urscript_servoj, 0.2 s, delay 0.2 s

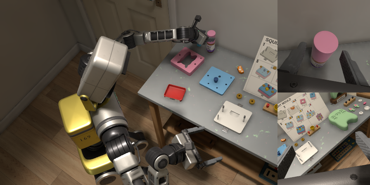R joints 6 65 56 143 -100 94 35, 345 -359 379, 91 4 -41, 2 -100 -7, 110. L joints 63 36 -56 77 -153 65 51, 686 286 137, 76 18 -63, 24 -97 0, 62. Torso joints 375. Base. Camera 100 -748 1409, 8 56 -82, 92 -35 -15
servoj([0.1031, 1.1431, 0.9717, 2.4913, -1.7517, 1.6469, 0.6052]) # right
rq_move(0) # right
servoj([1.0970, 0.6257, -0.9766, 1.3407, -2.6722, 1.1388, 0.8870]) # left
rq_move(112) # left
set_torso([0.375])
set_base([0.000, 0.000, 0.0000])

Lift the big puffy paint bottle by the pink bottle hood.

servoj([1.1212, 0.5257, -0.9911, 1.0863, -2.6762, 0.9865, 0.8189]) # left
set_base([0.000, 0.000, 0.0003])
